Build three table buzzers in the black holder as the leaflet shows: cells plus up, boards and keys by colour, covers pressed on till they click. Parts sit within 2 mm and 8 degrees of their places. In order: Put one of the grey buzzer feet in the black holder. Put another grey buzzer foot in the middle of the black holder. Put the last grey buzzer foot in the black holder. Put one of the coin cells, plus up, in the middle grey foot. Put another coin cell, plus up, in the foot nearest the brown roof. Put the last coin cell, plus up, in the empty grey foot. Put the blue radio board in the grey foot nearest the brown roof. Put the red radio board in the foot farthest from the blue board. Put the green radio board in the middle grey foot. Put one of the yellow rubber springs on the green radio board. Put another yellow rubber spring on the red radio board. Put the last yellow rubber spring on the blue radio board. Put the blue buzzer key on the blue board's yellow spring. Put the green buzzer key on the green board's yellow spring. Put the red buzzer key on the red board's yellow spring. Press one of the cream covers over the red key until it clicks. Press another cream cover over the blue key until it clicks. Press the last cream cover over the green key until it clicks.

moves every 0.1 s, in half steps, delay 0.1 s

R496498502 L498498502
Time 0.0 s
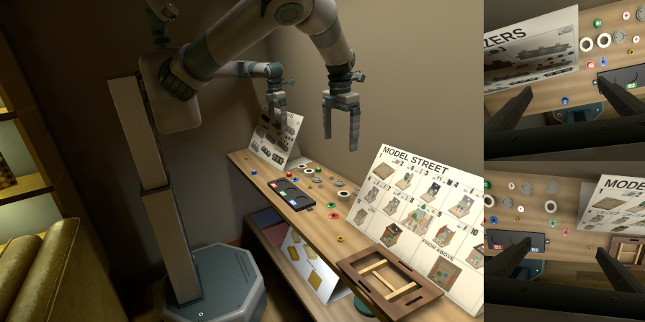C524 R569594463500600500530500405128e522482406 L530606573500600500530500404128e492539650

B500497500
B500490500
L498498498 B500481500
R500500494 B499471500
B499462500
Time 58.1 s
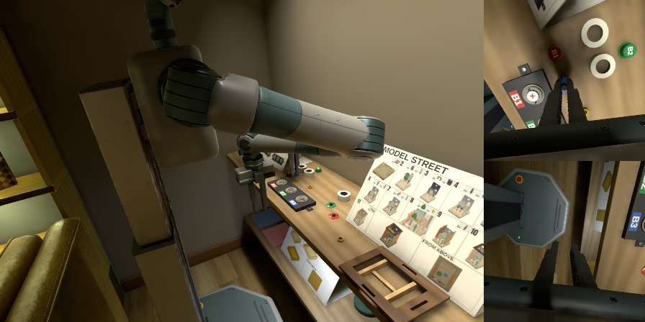C524 R494644454500600500595500530024e564568408 L540653531501600500599500517011e478565586

L492458336
L491478322
L491498322e598548396
L492514334
L492528374
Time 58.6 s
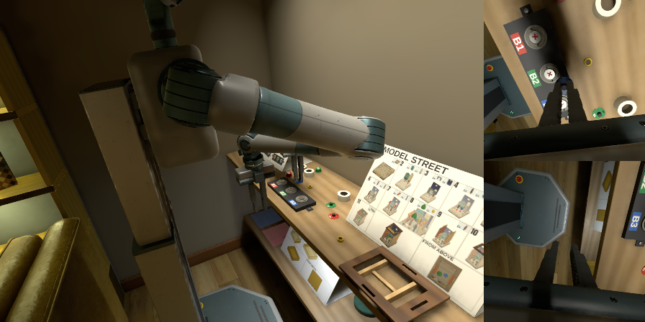C524 R494644454500600500595500530024e564568408 L539647499500600500598500518011e494571573

L493536418
L496530460
hold
hold
hold
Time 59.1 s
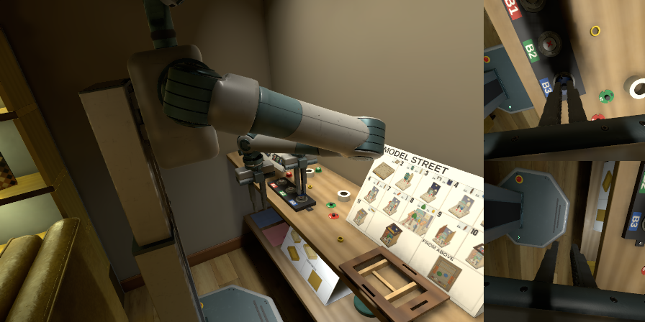C524 R494644454500600500595500530024e564568408 L538652486500600500598500518011e501578562

hold
L498500496500498502500
hold
L498504496502498502500
L498508498502498500500
L498514500
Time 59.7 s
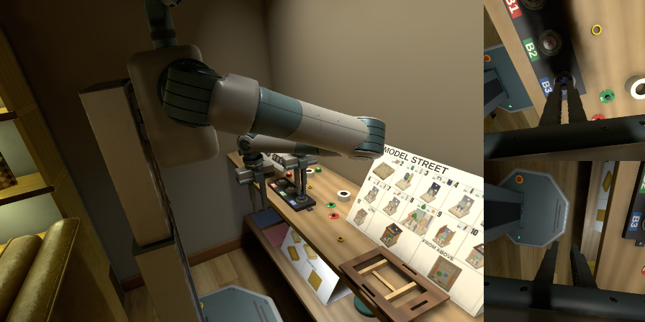C524 R494644454500600500595500530024e564568408 L538652485499600500598501519011e501578561

L498518500
L500516500
L500512498
hold
hold
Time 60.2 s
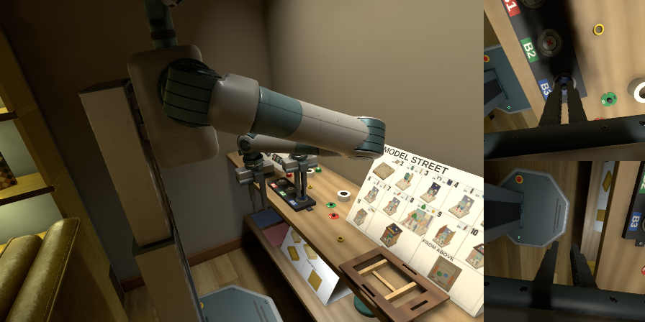C524 R494644454500600500595500530024e564568408 L538656485500600500598500520011e501580560

hold
hold
L498498500500500500515
hold
hold
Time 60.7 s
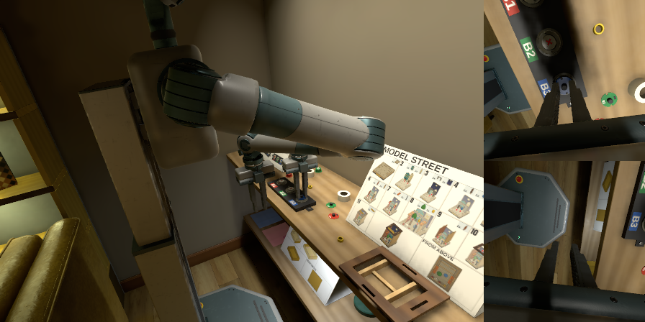C524 R494644454500600500595500530024e564568408 L538656485500600500598500520026e501580560

hold
L500488498
L500470496
L513454481
L533444456
L561450424500502500500
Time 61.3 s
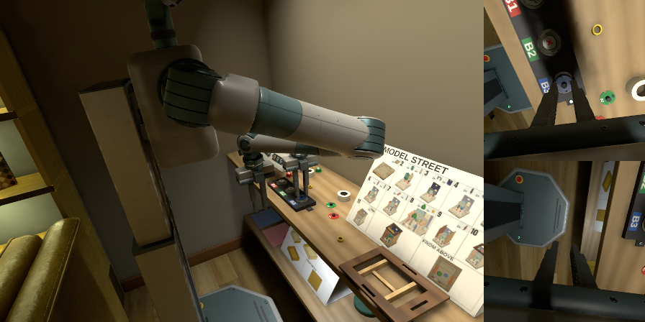C524 R494644454500600500595500530024e564568408 L538653485500600500598500520026e502578560

L588466396
L601490380500504500500
L601514378
L584534397
L558546430500502498500
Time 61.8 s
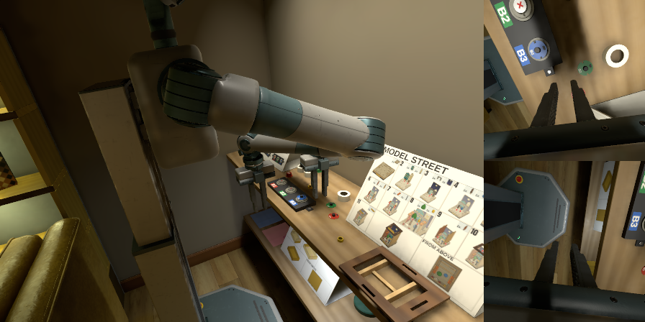C524 R495644454500600500595500530024e564568408 L555648466499600500598501518026e517576541

L530544462
hold
L504514496
hold
hold
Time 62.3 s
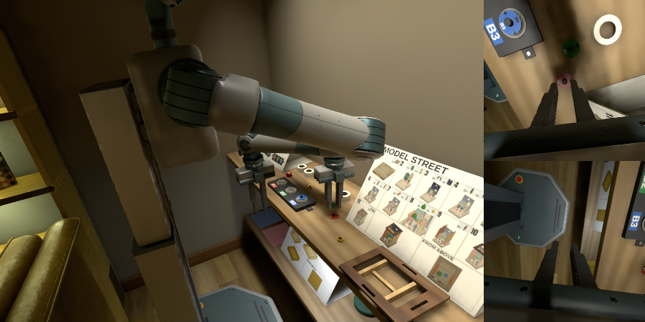C524 R494644454500600500595500530024e564568408 L562655457499600501599501517026e520578530

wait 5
L496498500
hold
hold
hold
L498514500500500498500
L498528500
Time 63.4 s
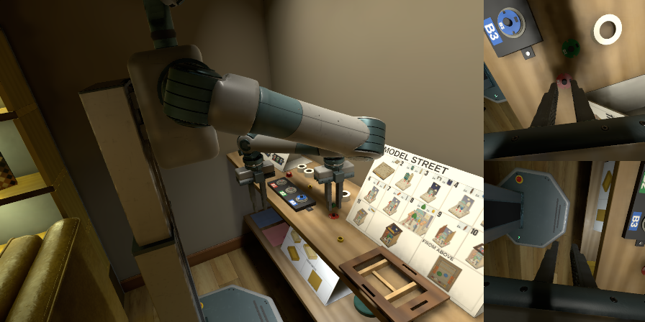C524 R494644454500600500595500530024e564568408 L562655457500600500599500517026e520579530

L498540500
L498538500
L498530500
L500518500
hold
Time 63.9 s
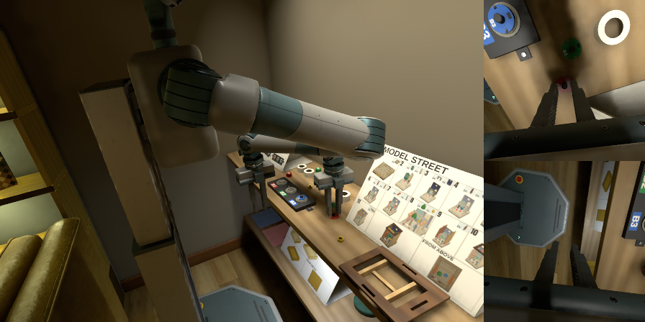C524 R494644454500600500595500530024e564568408 L562662458500600500599500517026e519581529

hold
hold
L498500500500502500474
hold
hold
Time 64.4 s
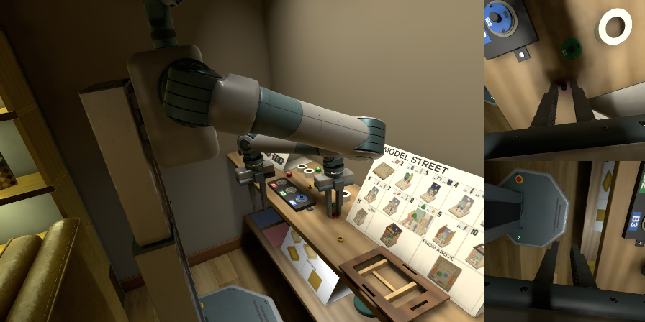C524 R494644454500600500595500530024e564568408 L562663458500600500599500517021e519582529

hold
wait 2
L496478502500498500500
L494458506
L484432527500490500500
L469418552500484500500
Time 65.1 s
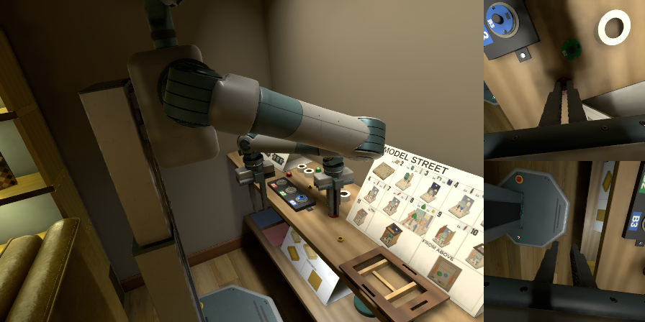C524 R494644454500600500595500530024e564568408 L562661458500600500599500517010e519581530

L447422587500476500500
R502500500 L429436615500474502500
R518500501 L418456639500472502500
R542504501 L411472650500474502500
R583506509 L407486656500480502500
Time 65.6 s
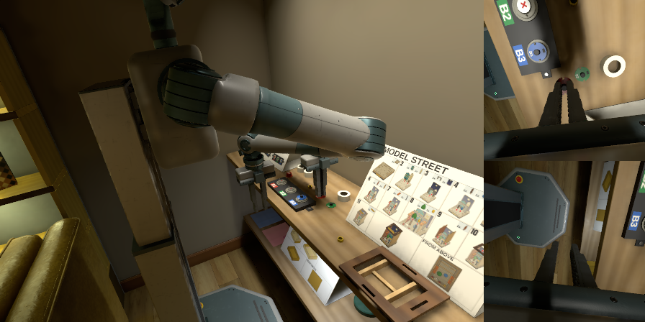C524 R495644454500600500595500530024e564568407 L553647475501600500595499531010e512576549

R619510517 L405494656
R648508529e540428431 L405498658
R661506538 L405502656
R667502548 L409510650
R668502554 L416520637
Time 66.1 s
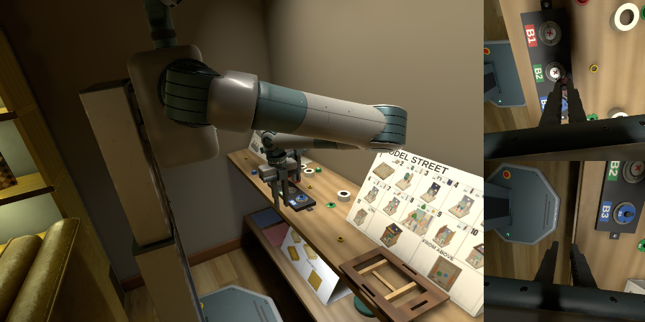C524 R518646458500600499595500530024e570557396 L534646506501600500592499539010e488571577

R668502558 L438530600
R666506560e508468504 L462534562
R658518556e503482516 L480528529
R645532551
R608542537
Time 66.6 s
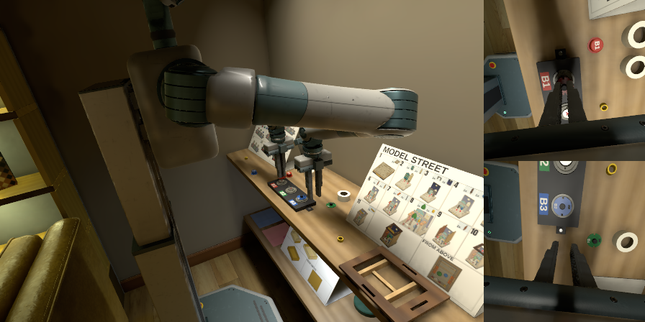C524 R550648470499600499595501530024e573549394 L523651525500600500592500539010e470567589

R568544524
R533534510
hold
R502508500
hold
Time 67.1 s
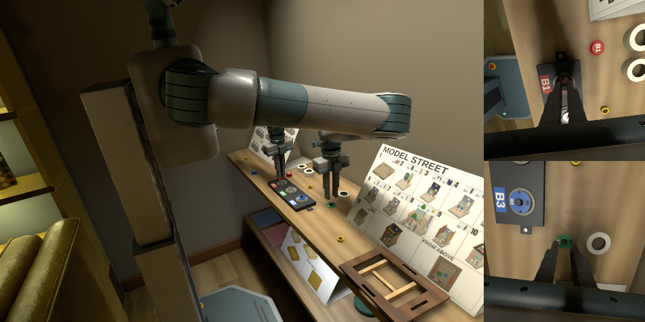C524 R565655475500600500595501530024e572553398 L523652526500600500592500539010e469567589

hold
R498498498
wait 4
L500498496
L500498494
hold
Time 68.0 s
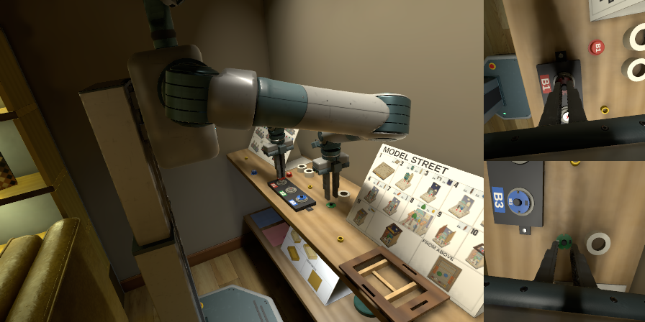C524 R565655475500600500595500530024e572553398 L523652525500600500592500539010e469567589

L500498496
hold
hold
R498514498 L498502498500498500500
R498528498 L498508498502496500500
R496538498 L498516498
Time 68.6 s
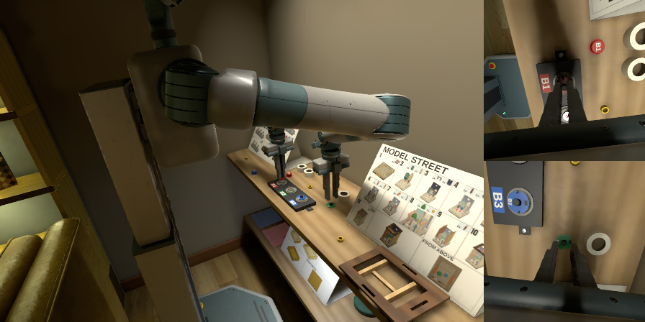C524 R565656475500600500596500530024e572553398 L523653525500600500592500539010e469568589

R498538500 L498518498
R498530498502500500500 L498516498
R498518498 L498510500
hold
L500502498
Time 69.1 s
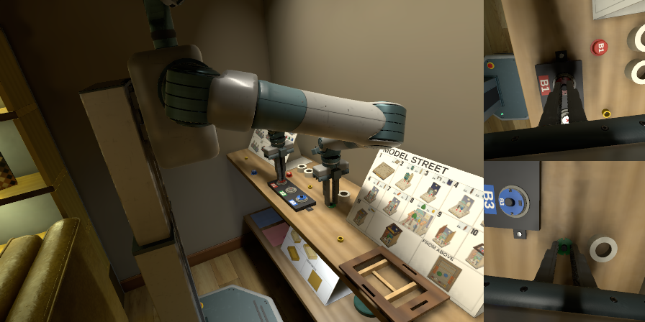C524 R565663476500600500595500530024e570558399 L523656525500600501591500541010e469569588

hold
R500500498500500500476
hold
hold
L498498498
hold
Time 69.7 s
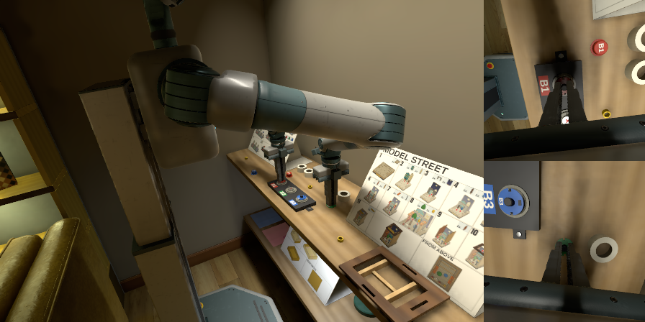C524 R565663475500600500595500530011e570558399 L523656525500600501591500541010e469570588

hold
L498498498500500500516
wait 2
L500498498
R498488498 L500490498
R498470498 L500474498
R488444507500502500500e510466505 L493458512500500500505
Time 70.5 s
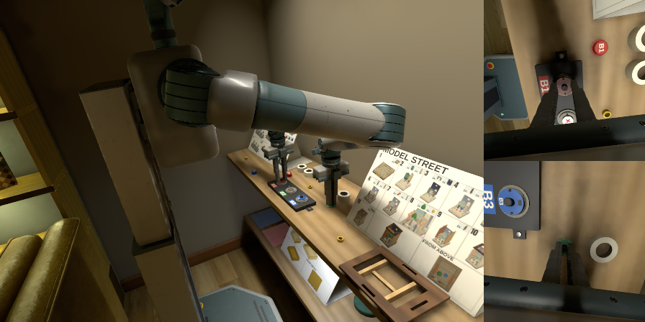C524 R565663475500600500595500530011e570558399 L523656525500600501591500541026e469570588

R471420522500506500500e511454517 L480450539
R445414545500508500500e507456542 L464452574
R416424569500510500500e496468568 L449462609
R393446589498510500500 L436474634
R378468602498512500500 L431484646
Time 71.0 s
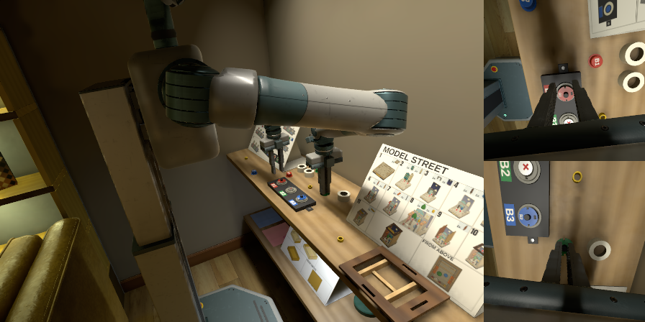C524 R559650481500600501597500526011e572551403 L518648535500600500591500541031e461562594

R372488606500512500500 L429492651
R376508602500510500500 L431496650
R397522582502508502500 L431496650500508500500
R429534556 L431496652502522500500
R462532530502504500500 L429496653502542500500
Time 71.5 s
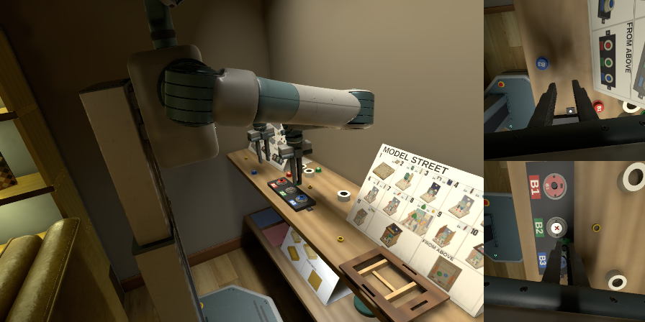C524 R535648501500600499598500519011e563555426 L505647565500600500592500540031e436547602

R483522511 L429496651500564500500
L429500651500578500500
L431504648500586500500
L433512644502590500500
L436524636502592500500
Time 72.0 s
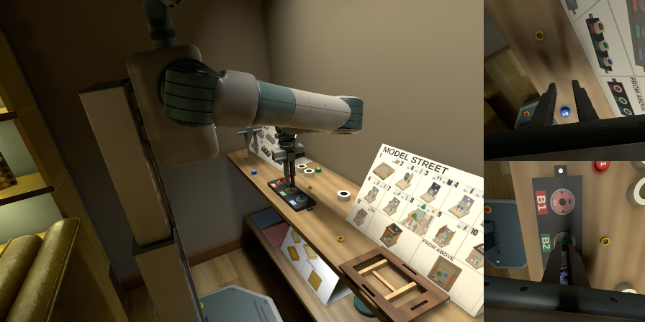C524 R530652505500600500599500517011e560559430 L491647595500600499600500500031e419535603

L447536615502586500500
L463542580502574500500
L477536547502554500500
L487522521502534500500
hold
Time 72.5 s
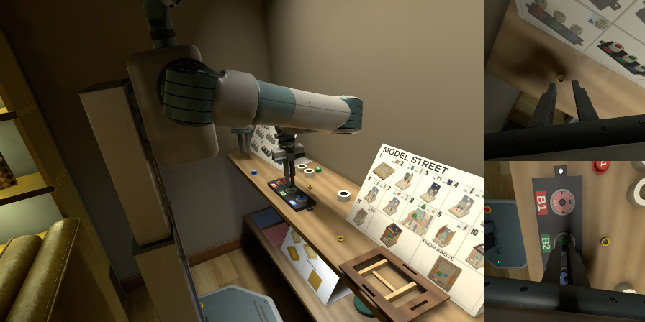C524 R530652505500600500598500517011e560559430 L482654616500600499585500448031e415534603

hold
R498498498
hold
hold
R498504498500498500500e498498504 L500514498
R498510498e496500506 L500530498
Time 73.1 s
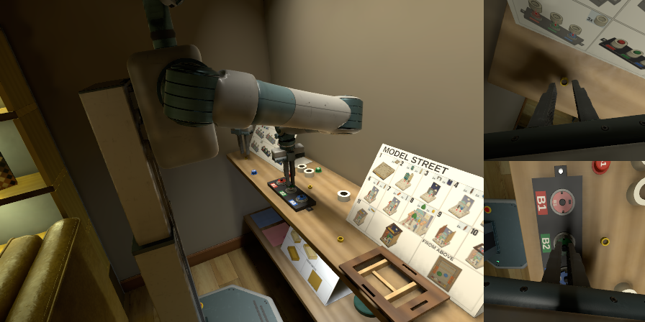C524 R530652505500600500598500517011e560559430 L481655617500600500581500442031e416534603

R500516498502498500500 L500540498
R500518498 L500540498
R500516498 L498530498
R498510498 L498518496
hold
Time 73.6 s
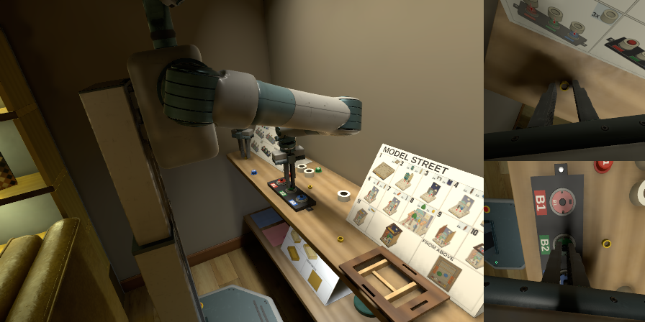C524 R530655505500600500598500518011e559559430 L481662617500600500582500442031e419538603

L498502498
R498500498
hold
hold
L500496498500498500483
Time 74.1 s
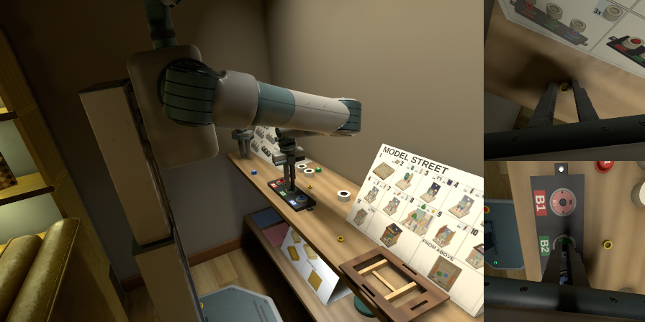C524 R530656506500600501598500518011e559560430 L481664617500600500582500442031e419539603

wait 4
L498498498
hold
hold
R500498498500500500515
hold
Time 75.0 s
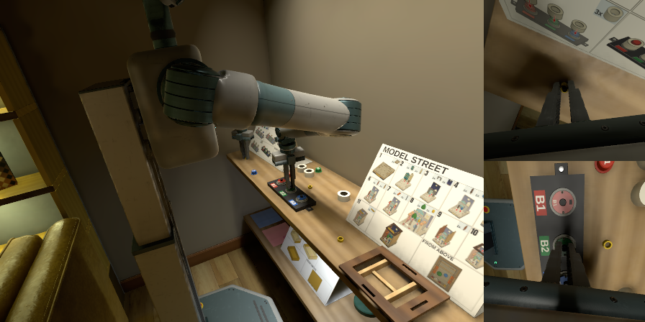C524 R530656506500600501598500518011e559560430 L481664617500600500582500443015e419539603

hold
R498498498
R498486498
R500468498
R522450505500504500505
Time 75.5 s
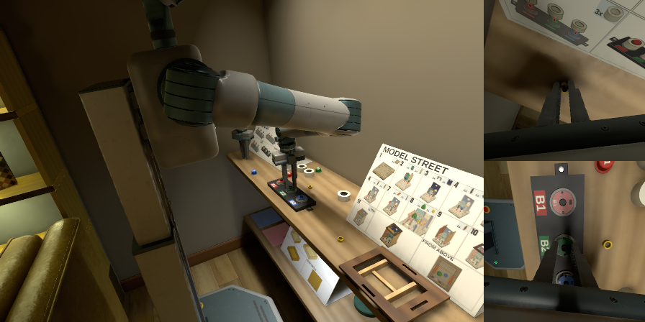C524 R530655506500600500598500518026e559560430 L481664617500600500582500443015e419539603

R557442517500508500500
R594458526500514500500
R618490535500516500500
R612520531500518500500e487506521
R582544523500516500500
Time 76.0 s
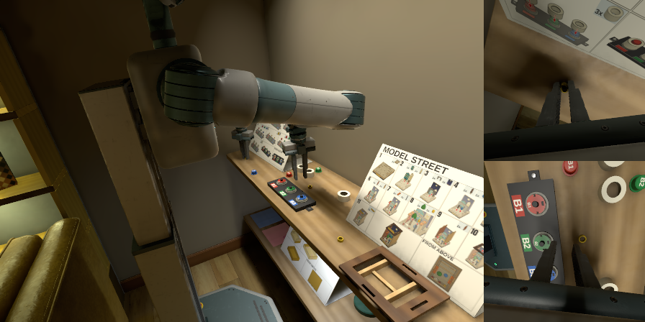C524 R545648510500600500599500511031e561555430 L481664617500600500582500443015e419539603

R545544511500514498500
R520532503
hold
hold
hold
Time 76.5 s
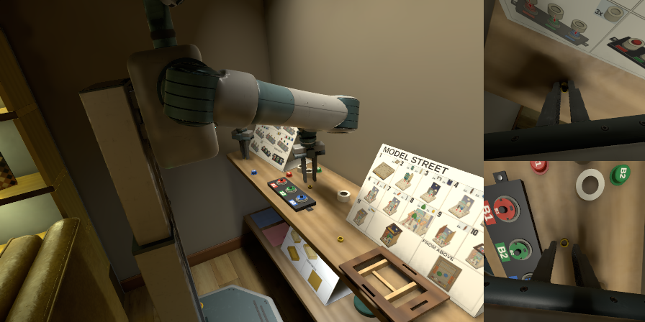C524 R553655513500600500600500504031e558558432 L481664617500600500582500443015e419539603

hold
hold
R498514498
R498528498
R496540498
R496540498502500502500
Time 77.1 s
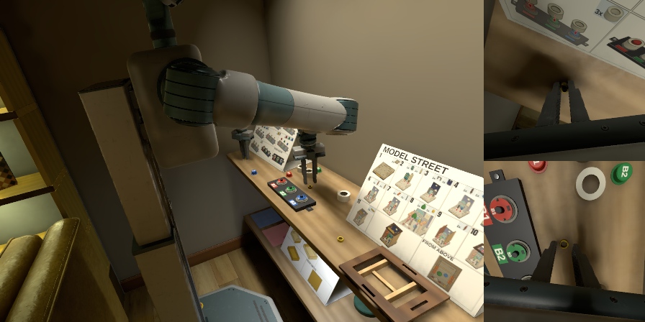C524 R553658513500600500600500504031e557560433 L481664617500600500582500443015e419539603

R498532498
R500520498
hold
hold
hold
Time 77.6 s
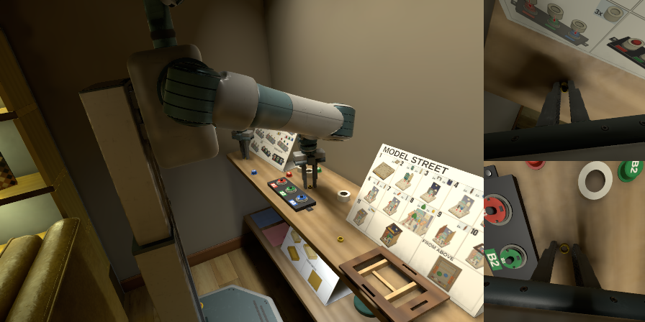C524 R553663513499600500600501504031e555564433 L481664617500600500582500443015e419539603

R498498498500500498484
hold
hold
R500496498500500500500
hold
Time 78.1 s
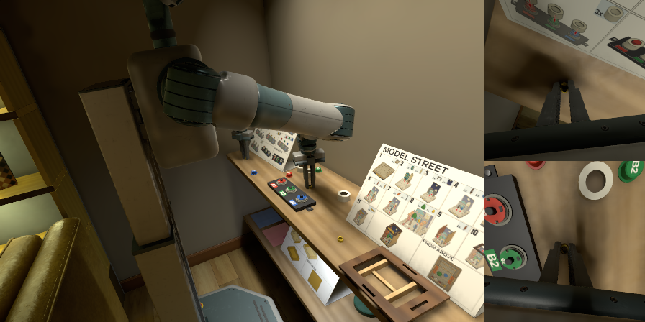C524 R553663513500600500600500504016e555564433 L481664617500600500582500443015e419539603

hold
hold
R498482498
R496462496
R486430493e522458495
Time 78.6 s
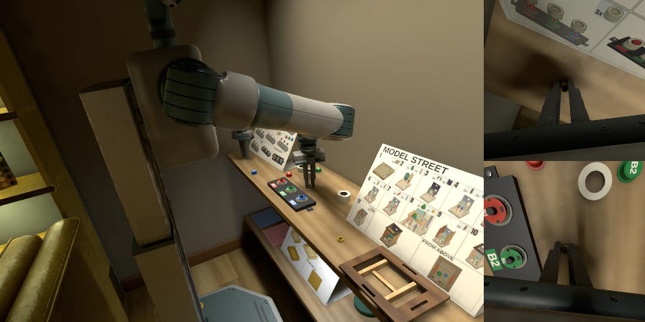C524 R553662513500600500600500504016e555564433 L481664617500600500582500443015e419539603

R469408488e529444490
R441410480
R414430469
R394466462
R392496463
